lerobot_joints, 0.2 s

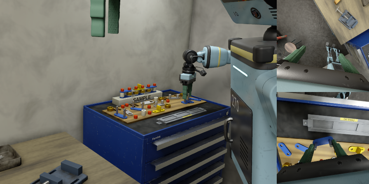R joints 97 114 -91 119 -89 89 29, 205 -566 1040, -2 3 -100, 40 92 2, 59. L joints -18 146 41 67 135 -106 16, 440 362 1399, 0 0 -100, 0 -100 0, 110. Torso joints 514. Base. Camera 330 850 1418, 9 -96 -26, -99 -11 6
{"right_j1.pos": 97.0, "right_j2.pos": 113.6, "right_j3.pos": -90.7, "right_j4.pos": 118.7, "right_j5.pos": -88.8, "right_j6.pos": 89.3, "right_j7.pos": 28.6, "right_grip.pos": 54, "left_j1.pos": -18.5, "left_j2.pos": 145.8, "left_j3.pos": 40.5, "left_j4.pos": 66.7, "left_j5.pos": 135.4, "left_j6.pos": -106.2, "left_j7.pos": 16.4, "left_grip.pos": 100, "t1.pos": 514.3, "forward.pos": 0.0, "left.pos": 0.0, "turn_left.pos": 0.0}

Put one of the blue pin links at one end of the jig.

{"right_j1.pos": 98.0, "right_j2.pos": 119.5, "right_j3.pos": -93.7, "right_j4.pos": 126.4, "right_j5.pos": -88.1, "right_j6.pos": 89.1, "right_j7.pos": 45.4, "right_grip.pos": 45, "left_j1.pos": -18.9, "left_j2.pos": 145.9, "left_j3.pos": 40.5, "left_j4.pos": 66.5, "left_j5.pos": 135.5, "left_j6.pos": -106.1, "left_j7.pos": 16.3, "left_grip.pos": 100, "t1.pos": 515.0, "forward.pos": 0.0, "left.pos": 0.0, "turn_left.pos": 0.0}
